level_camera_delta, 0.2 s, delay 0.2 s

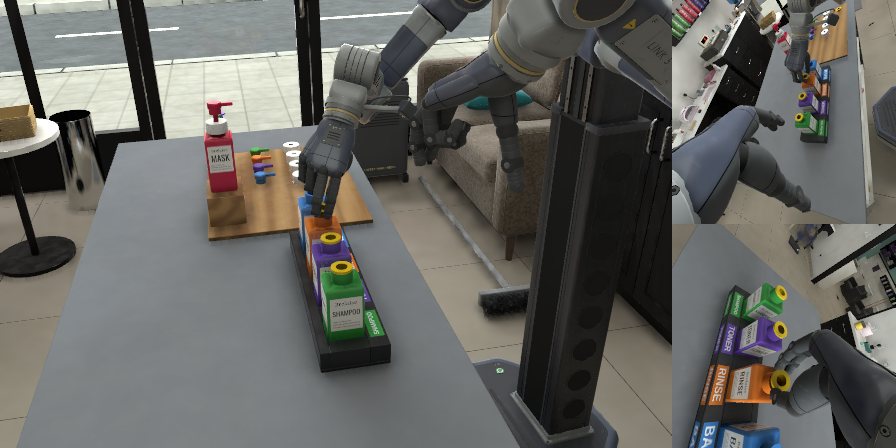R -33 473 965, -23 97 4, -23 -1 -97, 23, tips 15 26 124, 24 64 125, 6 65 125, -10 43 56, -22 42 51. L 136 276 654, 0 100 0, 70 0 -72, 96, tips 15 12 123, 23 -106 124, 6 -106 125, -10 -40 66, -21 -39 60. Base. Camera 627, -2 46 89, 100 3 0

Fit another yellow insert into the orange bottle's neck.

R497502501496500482485t500510497i499496499m500494498r500500500l500500500 L500500500t500500500i499500500m500500500r500500500l501500500 B500500500
